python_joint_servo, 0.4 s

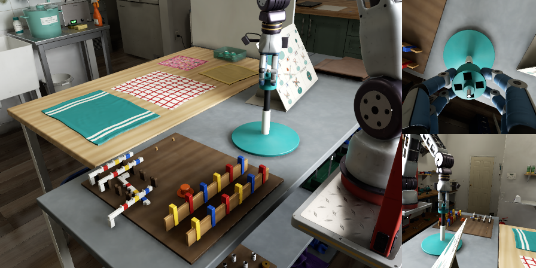R joints 25 20 115 0 45 36, 656 -203 1090, 0 0 -100, 47 -88 0, 39, tips 19 -28 146, 18 27 146, -18 27 146, -18 -27 146. Torso joints 511. Base. Camera 78 735 1499, 60 -63 -49, -74 -67 -4
arm.servo_j([0.441, 0.346, 2.005, 0.005, 0.792, 0.636])
arm.gripper.move(0.039)
arm.move_thumb(0.019, -0.028, 0.146)
arm.move_index(0.018, 0.027, 0.146)
arm.move_middle(-0.018, 0.027, 0.146)
arm.move_ring(-0.018, -0.027, 0.146)
torso.move(0.511)
base.move(0.000, 0.000, 0.000)

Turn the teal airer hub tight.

arm.servo_j([0.442, 0.347, 2.000, 0.009, 0.801, 1.568])
arm.gripper.move(0.023)
arm.move_thumb(0.018, -0.006, 0.139)
arm.move_index(0.018, -0.001, 0.136)
arm.move_middle(-0.018, -0.002, 0.135)
arm.move_ring(-0.018, 0.003, 0.134)
